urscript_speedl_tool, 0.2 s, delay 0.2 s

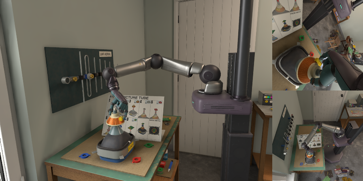R -116 317 982, -33 91 -25, 93 27 -24, 44, tips 14 9 124, 13 90 125, 7 45 62, -10 43 56, -22 42 51. Base. Camera 552, -1 18 98, 100 3 0

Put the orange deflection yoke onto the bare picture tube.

speedl(in_tool([0.027, 0.025, 0.075, 0.00, 0.00, 0.00]), a=5)
rq_move(178)
set_thumb([0.000, 0.000, 0.000])
set_index([-0.001, -0.005, -0.003])
set_middle([0.000, 0.000, 0.000])
set_ring([0.000, 0.000, 0.000])
set_little([0.000, 0.000, 0.000])
set_base([0.000, 0.000, 0.00])
